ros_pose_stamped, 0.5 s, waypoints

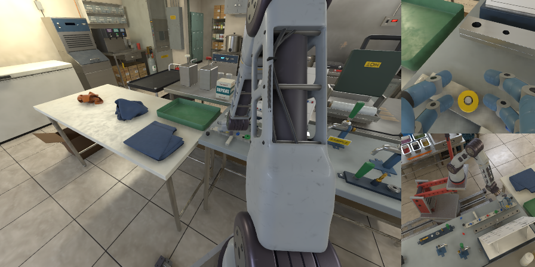R 795 -338 923, 64 -43 -63, -55 -83 0, 40, tips 18 -28 147, 18 28 146, -18 28 147, -18 -28 147. Base. Head -31 37. Camera 289 145 1388, 69 -41 -60, -52 -86 0
pose: {position: {x: 0.7949, y: -0.3382, z: 0.9234}, orientation: {x: 0.866, y: -0.261, z: 0.409, w: 0.122}}
gripper: {position: 0.0403}
thumb: {thumb_x: 0.0185, thumb_y: -0.0279, thumb_z: 0.1467}
index: {index_x: 0.0184, index_y: 0.0284, index_z: 0.1462}
middle: {middle_x: -0.0184, middle_y: 0.0279, middle_z: 0.1469}
ring: {ring_x: -0.0184, ring_y: -0.0282, ring_z: 0.1466}
base: {forward: 0.0000, left: 0.0000, turn_left: 0.000}
head: {pan: -0.541, tilt: 0.643}

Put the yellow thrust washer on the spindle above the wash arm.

pose: {position: {x: 0.7962, y: -0.3391, z: 0.9220}, orientation: {x: 0.866, y: -0.261, z: 0.410, w: 0.122}}
gripper: {position: 0.0335}
thumb: {thumb_x: 0.0185, thumb_y: -0.0234, thumb_z: 0.1467}
index: {index_x: 0.0184, index_y: 0.0234, index_z: 0.1468}
middle: {middle_x: -0.0184, middle_y: 0.0224, middle_z: 0.1469}
ring: {ring_x: -0.0184, ring_y: -0.0237, ring_z: 0.1466}
base: {forward: 0.0001, left: 0.0000, turn_left: 0.000}
